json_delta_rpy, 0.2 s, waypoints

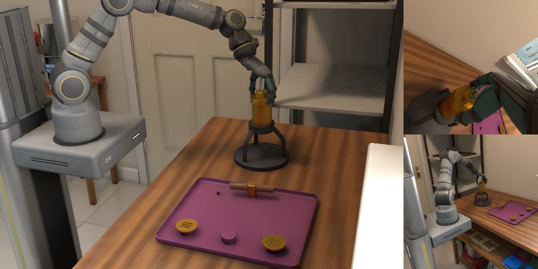R 548 196 194, 0 0 -100, 85 -52 0, 57, tips 12 5 105, 19 74 106, 4 75 106. Base. Camera 856 -967 636, -36 84 -42, 93 37 -5

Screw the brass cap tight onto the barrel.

{"arm": {"position": {"x": 0.4, "y": -0.2, "z": 0.5}, "rotation": {"roll": 0.0, "pitch": 0.0, "yaw": -15.1}, "grip": 0.53, "thumb": {"thumb_x": 4.8, "thumb_y": 19.3, "thumb_z": -1.1}, "index": {"index_x": -1.1, "index_y": -10.7, "index_z": -0.3}, "middle": {"middle_x": -0.2, "middle_y": -6.2, "middle_z": -1.0}}, "base": {"forward": 0.2, "left": -0.1, "turn_left": 0.0}}
